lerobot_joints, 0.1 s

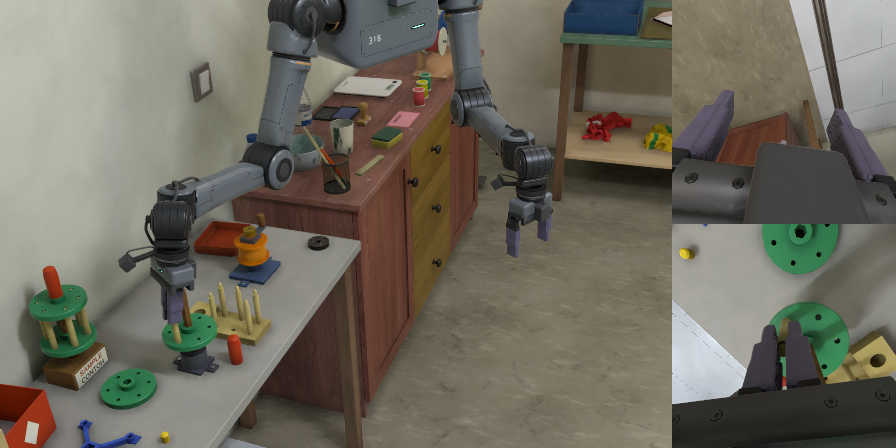R joints 6 20 71 81 -40 -94 -123, 231 -738 162, -1 -17 -99, -100 1 1, 11. L joints 10 -5 -23 84 -2 -95 25, 459 60 97, 0 0 -100, 0 -100 0, 94. Torso joints 546. Base. Camera 1514 -1219 1092, -71 50 -49, 60 79 -7
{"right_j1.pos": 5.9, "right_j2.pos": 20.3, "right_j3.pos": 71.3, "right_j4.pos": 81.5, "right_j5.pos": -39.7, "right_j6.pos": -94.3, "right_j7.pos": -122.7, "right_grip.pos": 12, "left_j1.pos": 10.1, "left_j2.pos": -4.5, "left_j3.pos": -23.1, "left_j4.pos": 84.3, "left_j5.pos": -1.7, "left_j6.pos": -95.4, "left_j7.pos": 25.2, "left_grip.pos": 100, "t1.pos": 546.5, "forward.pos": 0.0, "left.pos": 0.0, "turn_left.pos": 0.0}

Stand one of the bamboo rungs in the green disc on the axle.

{"right_j1.pos": 6.0, "right_j2.pos": 20.6, "right_j3.pos": 71.2, "right_j4.pos": 81.0, "right_j5.pos": -39.7, "right_j6.pos": -94.3, "right_j7.pos": -122.7, "right_grip.pos": 25, "left_j1.pos": 10.2, "left_j2.pos": -4.6, "left_j3.pos": -23.1, "left_j4.pos": 84.3, "left_j5.pos": -1.7, "left_j6.pos": -95.5, "left_j7.pos": 25.2, "left_grip.pos": 100, "t1.pos": 546.6, "forward.pos": -0.1, "left.pos": 0.0, "turn_left.pos": 0.0}
